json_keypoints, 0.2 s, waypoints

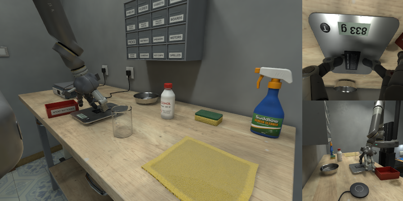R 478 332 910, 34 0 -94, 0 100 0, 54, tips 0 -39 163, 30 124 157, 0 38 165, -30 124 157. Camera 151 -307 1147, 70 65 -29, 68 -73 -1
{"arm": {"points": [437.5, 332.3, 1022.7, 478.2, 295.0, 910.0, 478.2, 368.5, 909.7], "thumb": [0.0, -39.3, 162.5], "index": [30.3, 124.5, 156.5], "middle": [0.0, 37.6, 165.3], "ring": [-30.3, 124.4, 156.6]}}

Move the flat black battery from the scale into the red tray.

{"arm": {"points": [436.7, 331.6, 1018.6, 477.3, 299.0, 905.7, 477.3, 364.2, 905.7], "thumb": [0.0, -31.3, 158.5], "middle": [0.0, 29.6, 160.3], "ring": [-30.3, 124.5, 156.5]}}
